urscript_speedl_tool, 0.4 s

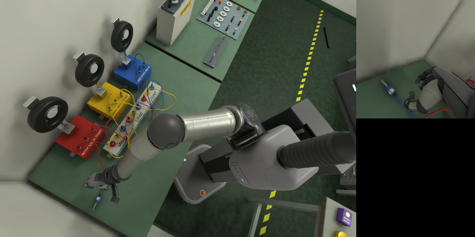R -203 818 -17, -10 93 -36, -99 -5 14, 13, tips 14 21 90, 14 58 91, 5 37 62, -9 34 55. Base. Camera 891, 16 92 36, 99 -17 0

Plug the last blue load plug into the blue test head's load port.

speedl(in_tool([-0.015, -0.001, 0.057, 0.02, 0.18, 0.09]), a=5)
rq_move(213)
set_thumb([0.000, 0.000, 0.000])
set_index([0.000, 0.000, 0.000])
set_middle([0.000, 0.000, 0.000])
set_ring([0.000, 0.000, 0.000])
set_base([0.000, 0.000, 0.000])
